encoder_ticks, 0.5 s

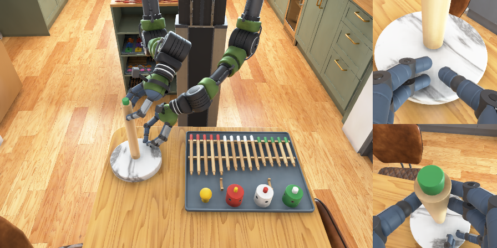R joints -18 10 111 -36 -73 157, 592 -223 1188, 23 -70 -67, -95 -32 0, 25, tips 0 -22 145, 12 20 146, -12 21 146. L joints -33 9 76 62 -55 35, 538 -187 1000, 63 -54 -56, -66 -75 -1, 8, tips 0 13 145, 12 -12 147, -12 -12 146. Torso joints 816. Base. Camera 1237 -34 1762, -72 -2 -69, -3 100 0
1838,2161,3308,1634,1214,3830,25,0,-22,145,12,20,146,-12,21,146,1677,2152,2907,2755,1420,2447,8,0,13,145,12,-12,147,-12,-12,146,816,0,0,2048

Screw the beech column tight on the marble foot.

1829,2184,3279,1590,1190,3877,32,0,-26,145,12,24,146,-12,25,147,1680,2159,2876,2766,1421,2435,17,0,14,146,12,-12,147,-12,-30,153,815,0,0,2048
